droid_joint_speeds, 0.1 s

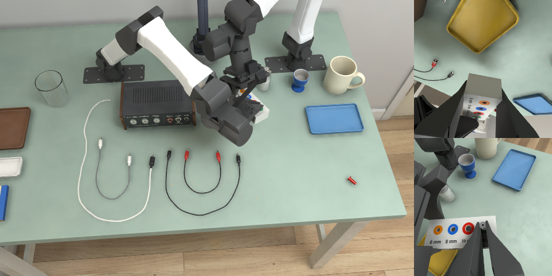R joints 42 41 67 64 45 97, 311 131 128, -39 60 -70, 79 60 7, 10. L joints 59 -4 115 64 119 90, 238 86 94, 46 17 -87, -51 85 -10, 47. Camera 926 -44 998, -51 3 -86, 7 100 -1

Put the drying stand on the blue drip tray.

[0.00, 0.00, 0.00, 0.00, 0.00, 0.00, 0.67, 0.00, 0.00, 0.00, 0.00, 0.00, 0.00, 0.42]
